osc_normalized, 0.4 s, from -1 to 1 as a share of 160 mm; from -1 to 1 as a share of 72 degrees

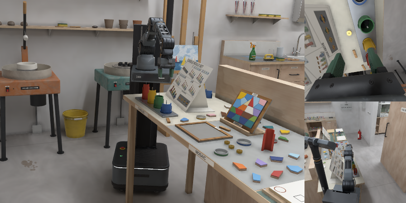R 631 122 1052, 0 1 -100, 32 -95 -1, 60. Base. Camera 2606 -2 1426, -96 3 -27, 1 100 5

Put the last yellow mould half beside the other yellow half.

[-0.380, 0.454, 0.333, -0.004, -0.002, -0.073, -0.29, 0.000, 0.000, 0.000]
